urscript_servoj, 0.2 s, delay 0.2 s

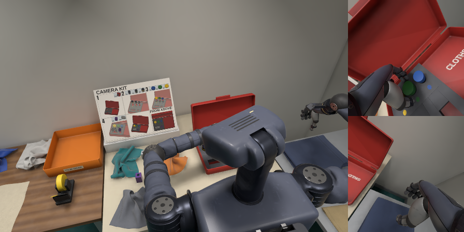R joints 88 102 -75 113 -98 67 -158, 425 -517 224, 0 0 -100, 99 -16 0, 60, tips 15 10 124, 21 84 125, 4 84 125, -13 85 122, -27 86 109. L joints 73 4 -86 85 38 -78 72, 558 -111 57, 0 0 -100, -98 21 0, 48, tips 15 -15 124, 24 -78 125, 7 -78 125, -10 -41 66, -21 -39 60. Torso joints 645. Base. Camera -235 217 977, 76 -11 -64, -20 -98 -7
servoj([1.5373, 1.7858, -1.3047, 1.9649, -1.7051, 1.1780, -2.7648]) # right
rq_move(97) # right
set_thumb([0.015, 0.010, 0.124]) # right
set_index([0.021, 0.084, 0.125]) # right
set_middle([0.004, 0.084, 0.125]) # right
set_ring([-0.013, 0.085, 0.122]) # right
set_little([-0.027, 0.086, 0.109]) # right
servoj([1.2821, 0.0695, -1.5046, 1.4831, 0.6691, -1.3617, 1.2510]) # left
rq_move(127) # left
set_thumb([0.015, -0.015, 0.124]) # left
set_index([0.024, -0.078, 0.125]) # left
set_middle([0.007, -0.078, 0.125]) # left
set_ring([-0.010, -0.041, 0.066]) # left
set_little([-0.021, -0.039, 0.060]) # left
set_torso([0.645])
set_base([0.000, 0.000, 0.0000])

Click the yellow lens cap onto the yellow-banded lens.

servoj([1.5377, 1.7855, -1.3034, 1.9676, -1.7065, 1.1800, -2.7621]) # right
rq_move(96) # right
servoj([1.3215, 0.1191, -1.4575, 1.5701, 0.7205, -1.4119, 1.2207]) # left
rq_move(122) # left
set_thumb([0.015, -0.014, 0.124]) # left
set_index([0.024, -0.079, 0.125]) # left
set_middle([0.006, -0.079, 0.125]) # left
set_ring([-0.010, -0.040, 0.066]) # left
set_base([0.000, 0.000, -0.0001])
